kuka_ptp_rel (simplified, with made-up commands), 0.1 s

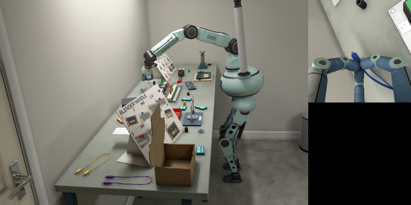R joints -24 56 60 -43 60 -70, 671 150 946, 32 -47 -82, -35 75 -56, 3, tips 0 -8 130, 11 4 132, -8 4 131. Torso joints 306. Base. Camera 45 2482 1629, 22 -91 -34, -97 -21 -9

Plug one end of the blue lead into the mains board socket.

PTP_REL {A1 0.74, A2 -2.87, A3 1.31, A4 1.66, A5 -1.52, A6 0.08}
GRIP(0.0)
